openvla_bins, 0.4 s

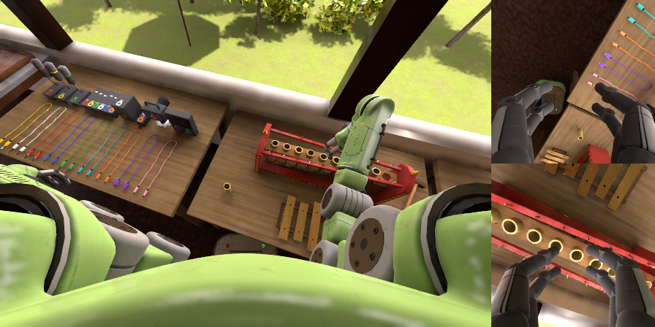R 387 -46 753, 1 45 89, -99 14 -6, 40, tips 19 -28 147, 18 28 146, -18 28 147, -18 -28 146. L -599 100 558, 0 45 89, -15 -88 45, 64, tips 18 40 147, 18 -39 146, -18 -39 146, -18 40 146. Base. Head 0 63. Camera 929, 0 -45 -89

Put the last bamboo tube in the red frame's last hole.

50 126 131 128 109 89 81 128 128 128 128 128 128 128 128 128 128 128 128 128 128 128 128 128 128 130 128 128 128 128 128 128 128 128 128 128 128 128 128 128 128 128 128
